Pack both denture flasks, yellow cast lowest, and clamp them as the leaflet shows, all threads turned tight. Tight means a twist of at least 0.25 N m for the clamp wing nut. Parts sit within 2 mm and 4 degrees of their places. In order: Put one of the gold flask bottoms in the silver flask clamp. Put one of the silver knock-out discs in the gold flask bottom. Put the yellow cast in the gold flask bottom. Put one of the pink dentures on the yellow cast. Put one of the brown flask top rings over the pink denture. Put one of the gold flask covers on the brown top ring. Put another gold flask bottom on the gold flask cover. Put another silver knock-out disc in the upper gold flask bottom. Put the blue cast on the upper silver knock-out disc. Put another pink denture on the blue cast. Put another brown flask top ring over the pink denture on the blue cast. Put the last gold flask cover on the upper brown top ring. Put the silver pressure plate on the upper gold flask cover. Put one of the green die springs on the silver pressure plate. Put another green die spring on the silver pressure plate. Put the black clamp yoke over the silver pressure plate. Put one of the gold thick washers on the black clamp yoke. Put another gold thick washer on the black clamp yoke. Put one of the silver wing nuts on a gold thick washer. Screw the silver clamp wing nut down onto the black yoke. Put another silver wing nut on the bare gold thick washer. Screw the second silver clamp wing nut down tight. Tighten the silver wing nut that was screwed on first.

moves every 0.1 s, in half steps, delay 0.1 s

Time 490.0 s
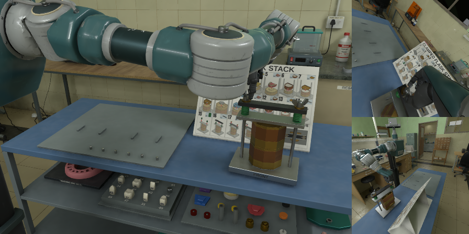C525 R550576458500600501476499597011t512528624i516564625m507543573r490540565l479539558e514530367

R498500499500506500500
R498500499500516500500
R499500497500524500500e490512484
R499500497498528499500
R498500499498530499500
R498500499501530498500
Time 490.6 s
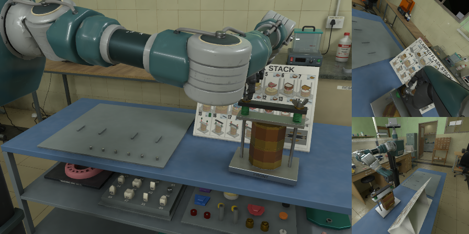C525 R550576458499600501490499599011t512529624i516565625m507543573r490540565l479539558e513532365

R498498499501528498500
R499498497500528500500
R500498500500522500500
hold
hold
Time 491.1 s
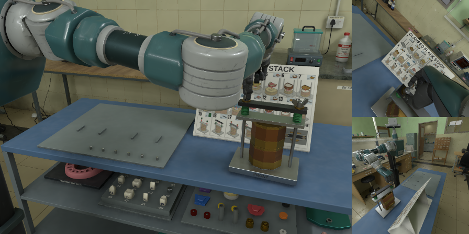C525 R549576459500600502513498599011t511528624i516565625m507543573r490540565l479539558e511532361

R499498497500502500500
hold
hold
R500500500499512497500
R500500500499524497500
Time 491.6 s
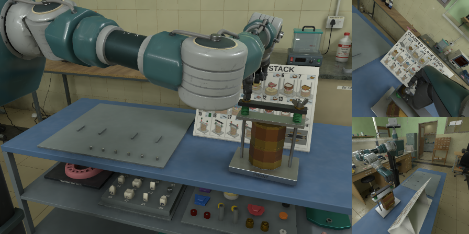C525 R549576458499600502514498599011t511528624i516565625m507543573r490540565l479539558e511532361

R499500497500530500500e494506493
R499500497500530500500
R499500497500528500500
R499498497498528499500
R499498497498528499500
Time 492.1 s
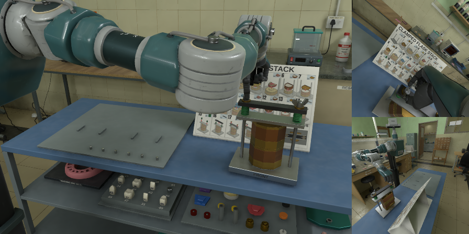C525 R549576459500600502535498594011t510528624i516564625m507543573r490540565l479539558e510533360

R499500497498528499500
R499498497500520500500
hold
hold
hold
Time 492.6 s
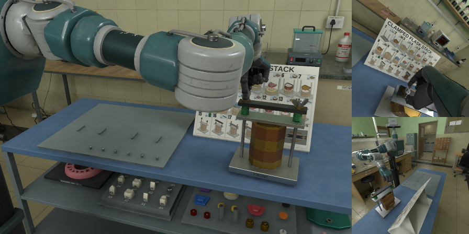C525 R549576459500600502551498586011t509528624i516564625m507543573r490540565l479539558e509532359

R499500497498512499500
R499500497498522499500
R499498497498528499500
R499498497498530499500e503502504
R500500496498530499500
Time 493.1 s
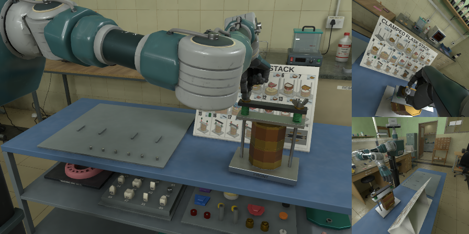C525 R549576459500600502560499580011t509528624i516564625m507543573r490540565l479539558e510532359

R500500496499530497500
R500500496498530499500
R498498495500528500500
R498498495500518500500
hold
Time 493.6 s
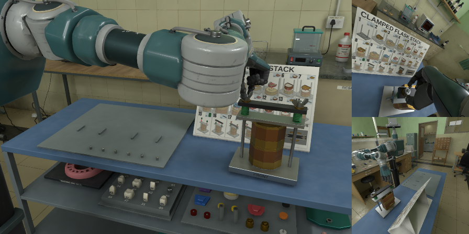C525 R549576459500600502577499564011t508528624i517564625m507543573r490540565l479539558e511531361

R498498495498504499500
hold
hold
R499500497498510499500
R499500497498520499500
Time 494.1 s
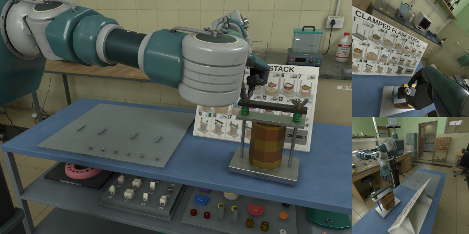C525 R549576459500600503579498561011t508528624i517564625m507543573r490540565l479539558e511531361

R498498495498526499500
R498498495498526499500
R498498495498526499500
R498500495498526499500
R498500495498526499500
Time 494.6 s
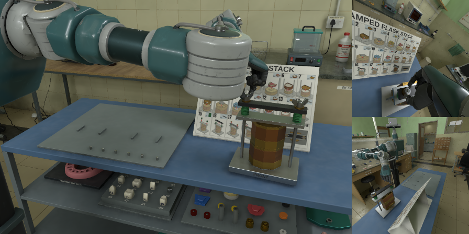C525 R550576459500600503589499545011t507528624i517564625m507543573r490540565l479539558e513530364

R498500495497524501500
R498500495497516501500
hold
R498500495498504499500
hold
hold
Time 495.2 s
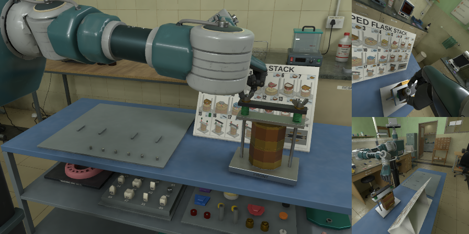C525 R550576459500600503594499534011t506527624i517564625m507543573r490540565l479539558e514529366

R496498494497518501500
R496498494497530501500
R498498495498538499500
R498498495498536499500
R496498494498526499500
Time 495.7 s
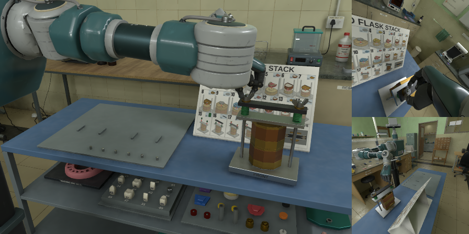C525 R550576459501600503599499517011t506528624i517564625m507543573r490540565l479539558e516527369

hold
hold
hold
R496498494497516501500
R496498494497530501500
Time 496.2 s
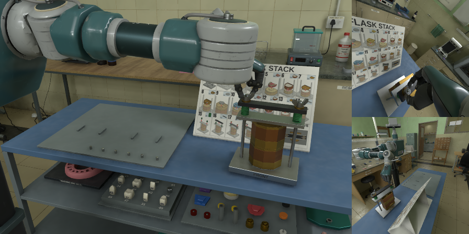C525 R550576459501600503600499509011t505528624i517565625m507543573r490540565l479539558e517526372

R496498494497536501500
R496498494497534501500
R496498494497524501500
hold
R495498491497508501500
